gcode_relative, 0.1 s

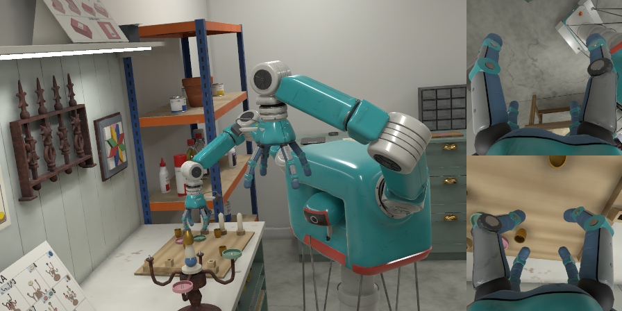R 309 -571 125, 1 0 -100, 97 24 1, 69, tips 0 -41 123, 42 0 123, 0 41 123, -41 0 123. L 384 274 490, 0 0 -100, 0 -100 0, 126, tips 0 73 123, 73 0 123, 0 -73 123, -73 0 123. Base. Camera 891 1271 774, -37 -91 -20, -91 39 -9

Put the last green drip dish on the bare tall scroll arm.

T1 G91 G1 X-7.8 Y-25.4 Z-6.4 A0.0 B0.2 C1.1 S69.5
